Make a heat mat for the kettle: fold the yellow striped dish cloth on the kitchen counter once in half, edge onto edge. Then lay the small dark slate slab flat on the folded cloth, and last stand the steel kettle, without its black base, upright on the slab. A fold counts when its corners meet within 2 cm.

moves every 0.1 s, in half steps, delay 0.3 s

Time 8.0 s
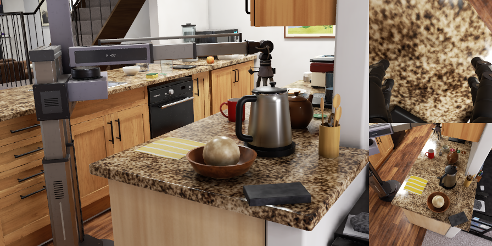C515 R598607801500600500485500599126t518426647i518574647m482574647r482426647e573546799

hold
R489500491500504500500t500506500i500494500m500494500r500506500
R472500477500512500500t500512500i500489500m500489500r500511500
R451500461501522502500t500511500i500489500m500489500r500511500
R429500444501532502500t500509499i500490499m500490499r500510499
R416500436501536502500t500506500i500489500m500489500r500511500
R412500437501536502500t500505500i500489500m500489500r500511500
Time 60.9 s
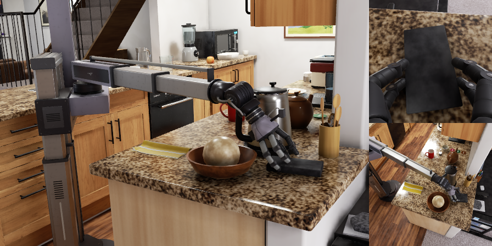C515 R568612561554578470451500413068t518458647i518542647m482551646r482451646e518564598

hold
hold
hold
R501504502501500502500
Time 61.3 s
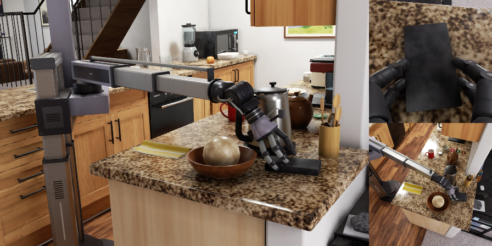C515 R567613563553580472453500412068t518458647i518542647m482551646r482451646e519564600

hold
hold
hold
hold
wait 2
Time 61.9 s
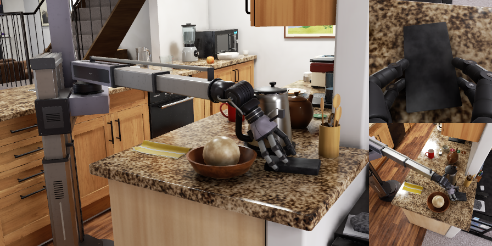C515 R567613564553580472453500412068t518458647i518542647m482551646r482451646e519564600

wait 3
Rt500494500i500506500m500457493r500541493
Rt500489500i500511500m500461495r500536495
Rt500485500i500516500m500467498r500530498
Rt500486500i500515500m500471501r500526501
Rm500473502r500523502
Rm500475502r500522502
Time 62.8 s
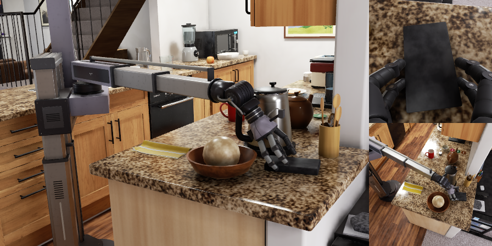C515 R567613564553580472453500412083t518450647i518549647m482551646r482451646e519564600

Rm500478501r500520501
Rm500480500r500518501
Rm500482500r500516501
Rm500485500r500514501
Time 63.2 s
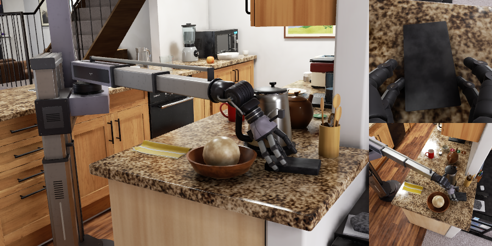C515 R567613564552581472453500412107t518439647i518561647m482550649r482449649e519564600

Rm500487500r500512500
Rm500489500r500510500
R501500498m500492500r500508500
Rm500494500r500506500
Rm500496500r500505500
Rm500498500r500503500
Rm500500499r500501499
Rm500502499r500500499
Rm500504499r500498499
Rm500505499r500497499
Rm500508499r500495499
Rm500507499r500494499
